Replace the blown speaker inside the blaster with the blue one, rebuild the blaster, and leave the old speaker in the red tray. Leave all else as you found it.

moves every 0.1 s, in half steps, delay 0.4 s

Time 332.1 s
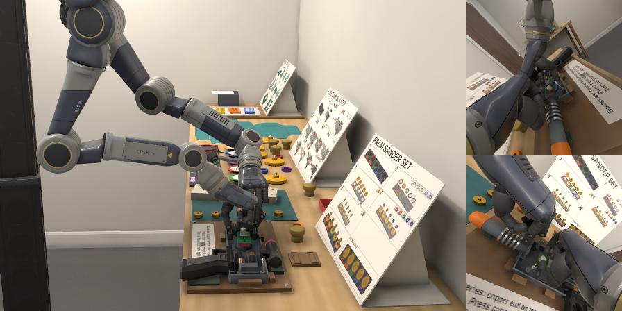C516 R509644593508600500600492505008t518530606i518563608m506543571r490539562l479539557e403589574 L511643608502592461496539592000t521456580i517449625m506456574r490460566l478461559e446574669

R406506490
R422528490
R448540492
R474540496
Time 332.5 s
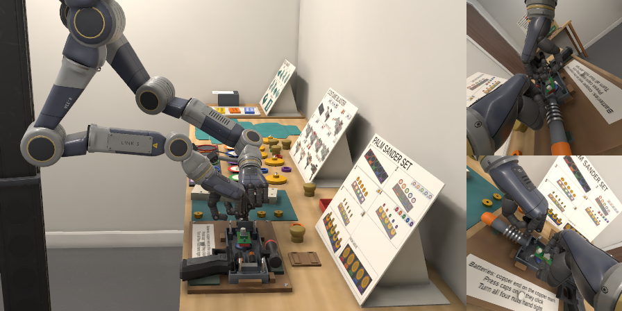C516 R496639592508600500600492504008t517531607i518563608m506543574r490540566l479539559e390583575 L511643608502592461496539592000t521456580i517449625m506456574r490460566l478461559e446574669

R490528498
R498514498
Li498494501
hold
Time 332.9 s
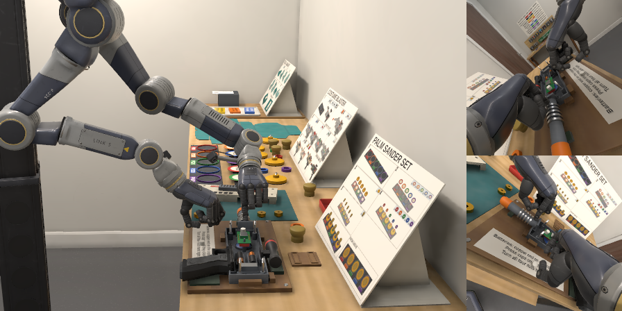C516 R483646590508600500600492505008t517531607i518563608m506543574r490540566l478539560e380576575 L511643608502592462496538592000t521456580i517449625m506456574r490460566l478461559e446574669

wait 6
R502512498
R502522498
R502526498
R502524500
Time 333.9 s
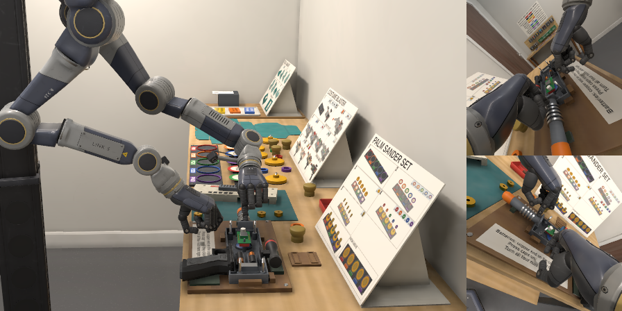C516 R483647590508600500600492504008t517531607i518563608m506543574r490540566l478539560e380576576 L511643608502592462496539592000t521456580i517449625m506456574r490460566l478461559e446574669

R502520500
R500516500
R500514498
R500514498 Li499494501
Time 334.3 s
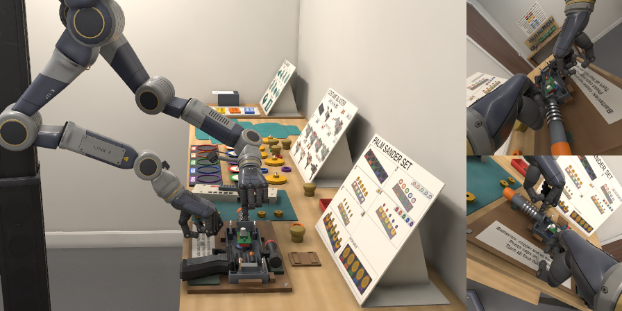C516 R484652590508600500600492504008t517531607i518563608m506543574r490540566l478539560e382577576 L511643608502592462496538592000t521456580i517449625m506456574r490460566l478461559e446574669

R500508498
hold
Rt500503500i500496500
Rt500504500i500495500
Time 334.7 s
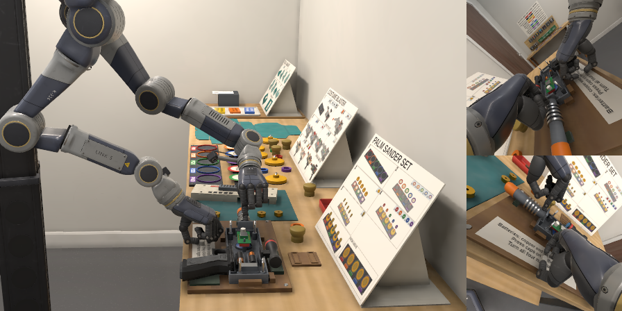C516 R484655590508600500600492505007t517531606i518563608m506543574r490540566l478539560e382578576 L511643608502592462496538592000t521456580i517449625m506456574r490460566l478461559e446574669

Ri500495500
Ri501495500m500500501
Rt500498500i500499499 Li499495501
Rt501501499i501497498m500500498r500500498l501500498
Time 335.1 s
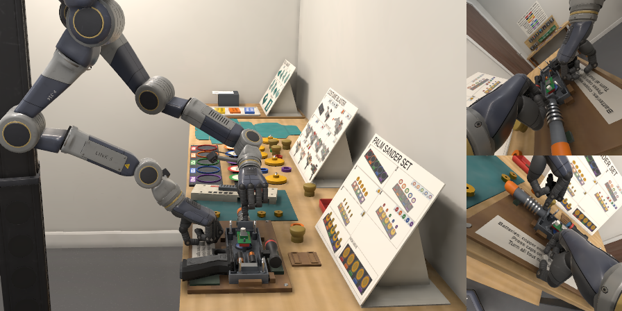C516 R483655590508600500600492505003t517534606i518560608m506543574r490540566l478539560e382578576 L511643608502592462496538592000t521456580i517449625m506456574r490460566l478461559e446574669

Rt501502498i501496497m500500497r500500497
Rl501500497
Rt500503500i500496499m500500497r500500497l501500497
Rm500500497r500500497
